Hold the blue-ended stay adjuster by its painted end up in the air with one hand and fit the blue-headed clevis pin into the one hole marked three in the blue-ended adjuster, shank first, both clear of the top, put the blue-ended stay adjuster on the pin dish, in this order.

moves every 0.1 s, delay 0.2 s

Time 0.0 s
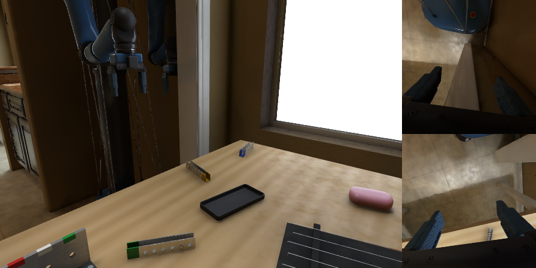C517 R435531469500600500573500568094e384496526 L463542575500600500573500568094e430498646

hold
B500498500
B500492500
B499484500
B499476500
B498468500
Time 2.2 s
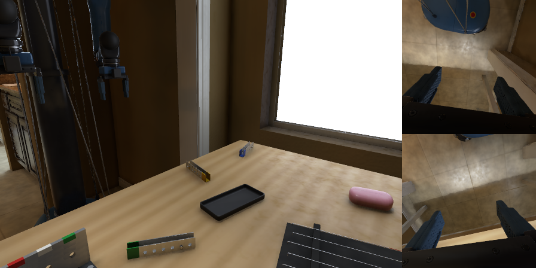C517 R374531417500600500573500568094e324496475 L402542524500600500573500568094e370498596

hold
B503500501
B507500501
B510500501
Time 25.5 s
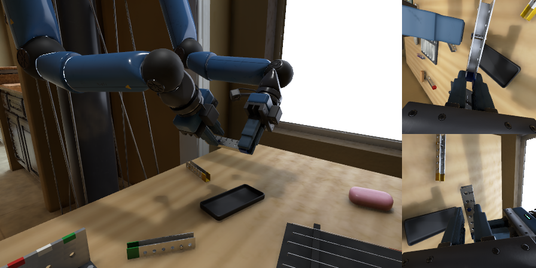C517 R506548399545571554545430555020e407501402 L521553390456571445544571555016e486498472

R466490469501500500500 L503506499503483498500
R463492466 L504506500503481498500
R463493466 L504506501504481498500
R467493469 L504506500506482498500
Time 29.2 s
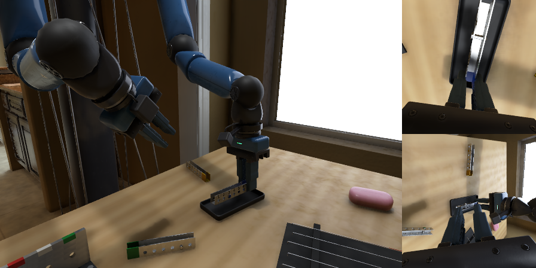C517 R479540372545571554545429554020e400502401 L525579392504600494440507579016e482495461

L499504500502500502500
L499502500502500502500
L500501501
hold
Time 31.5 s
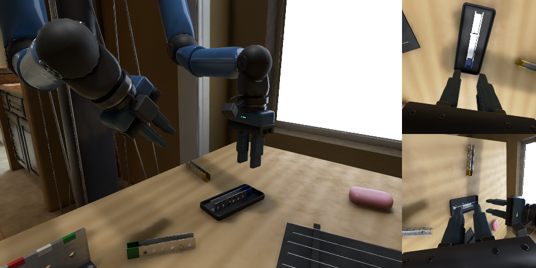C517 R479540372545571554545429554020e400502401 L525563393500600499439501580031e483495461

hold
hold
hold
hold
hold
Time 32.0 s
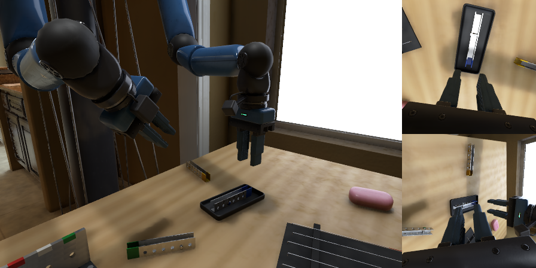C517 R479540372545571554545429554020e400502401 L525561392500600499439500580031e483495460

hold
hold
hold
hold
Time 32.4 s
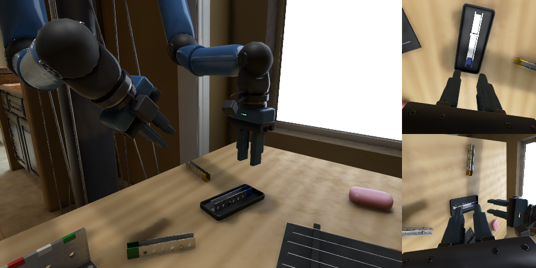C517 R479540372545571554545429554020e400502401 L525561392500600499439500580031e483495460

hold
hold
hold
hold
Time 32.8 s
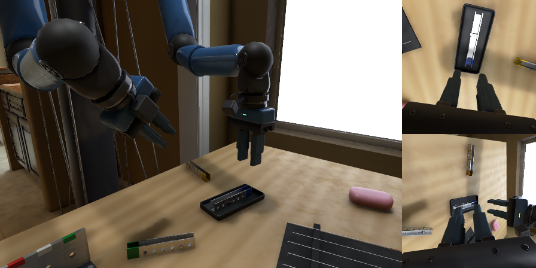C517 R479540372545571554545429554020e400502401 L525561392500600499439500580031e483495460

done
